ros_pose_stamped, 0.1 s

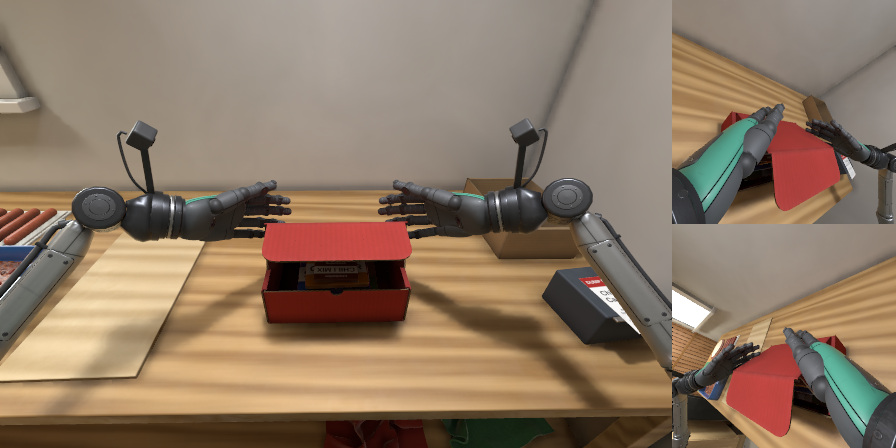R 525 -99 1043, -25 93 -27, 94 16 -31, 29, tips 56 104 74, 27 143 97, 5 154 102, -18 144 98, -41 118 91. L 522 71 1046, -23 -94 -26, -94 15 29, 29, tips 55 -104 74, 26 -143 97, 4 -153 102, -19 -143 100, -40 -124 83. Base. Head -1 27. Camera 149 -2 1310, 82 -2 -57, -3 -100 0
right_pose: {position: {x: 0.5247, y: -0.0993, z: 1.0431}, orientation: {x: -0.581, y: -0.545, z: -0.286, w: 0.533}}
right_gripper: {position: 0.0293}
right_thumb: {thumb_x: 0.0556, thumb_y: 0.1040, thumb_z: 0.0743}
right_index: {index_x: 0.0269, index_y: 0.1430, index_z: 0.0965}
right_middle: {middle_x: 0.0045, middle_y: 0.1535, middle_z: 0.1019}
right_ring: {ring_x: -0.0185, ring_y: 0.1441, ring_z: 0.0981}
right_little: {little_x: -0.0413, little_y: 0.1176, little_z: 0.0911}
left_pose: {position: {x: 0.5218, y: 0.0710, z: 1.0458}, orientation: {x: 0.581, y: -0.542, z: 0.297, w: 0.529}}
left_gripper: {position: 0.0295}
left_thumb: {thumb_x: 0.0554, thumb_y: -0.1038, thumb_z: 0.0742}
left_index: {index_x: 0.0264, index_y: -0.1433, index_z: 0.0968}
left_middle: {middle_x: 0.0045, middle_y: -0.1532, middle_z: 0.1020}
left_ring: {ring_x: -0.0191, ring_y: -0.1429, ring_z: 0.0997}
left_little: {little_x: -0.0405, little_y: -0.1243, little_z: 0.0833}
base: {forward: 0.0000, left: 0.0000, turn_left: 0.000}
head: {pan: -0.026, tilt: 0.479}

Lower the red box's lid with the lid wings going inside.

right_pose: {position: {x: 0.5229, y: -0.1017, z: 1.0427}, orientation: {x: -0.569, y: -0.559, z: -0.270, w: 0.539}}
right_gripper: {position: 0.0292}
right_thumb: {thumb_x: 0.0549, thumb_y: 0.1039, thumb_z: 0.0744}
right_index: {index_x: 0.0270, index_y: 0.1431, index_z: 0.0965}
right_ring: {ring_x: -0.0193, ring_y: 0.1429, ring_z: 0.0994}
right_little: {little_x: -0.0390, little_y: 0.1202, little_z: 0.0874}
left_pose: {position: {x: 0.5182, y: 0.0713, z: 1.0424}, orientation: {x: 0.567, y: -0.556, z: 0.278, w: 0.540}}
left_thumb: {thumb_x: 0.0551, thumb_y: -0.1037, thumb_z: 0.0745}
left_index: {index_x: 0.0264, index_y: -0.1426, index_z: 0.0971}
left_middle: {middle_x: 0.0045, middle_y: -0.1533, middle_z: 0.1019}
left_ring: {ring_x: -0.0219, ring_y: -0.1387, ring_z: 0.1044}
left_little: {little_x: -0.0394, little_y: -0.1224, little_z: 0.0852}
head: {pan: -0.025, tilt: 0.481}
